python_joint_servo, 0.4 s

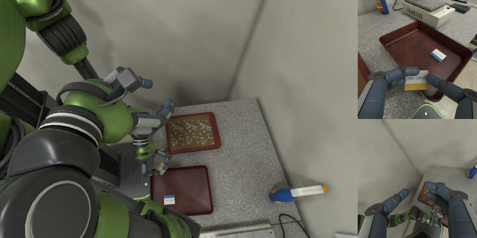R joints 31 72 132 -62 94 -27, 399 -175 1460, 55 57 -61, 48 -82 -32, 33, tips 0 -26 145, 12 25 147, -12 25 147. L joints -49 -5 125 39 -75 76, 356 -192 940, 53 -55 -64, -74 -67 -5, 23, tips 0 24 129, 12 -5 130, -12 -28 130. Torso joints 584. Camera 431 -369 1732, 2 46 -89, 99 -12 -4
right.servo_j([0.544, 1.254, 2.305, -1.082, 1.649, -0.470])
right.gripper.move(0.033)
right.move_thumb(0.000, -0.026, 0.145)
right.move_index(0.012, 0.025, 0.147)
right.move_middle(-0.012, 0.025, 0.147)
left.servo_j([-0.860, -0.091, 2.183, 0.681, -1.309, 1.334])
left.gripper.move(0.023)
left.move_thumb(0.000, 0.024, 0.129)
left.move_index(0.012, -0.005, 0.130)
left.move_middle(-0.012, -0.028, 0.130)
torso.move(0.584)

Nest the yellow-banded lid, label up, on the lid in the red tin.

left.servo_j([-0.788, 0.071, 2.000, 0.920, -1.548, 1.075])
left.gripper.move(0.021)
left.move_thumb(0.000, 0.022, 0.128)
left.move_middle(-0.012, -0.027, 0.130)
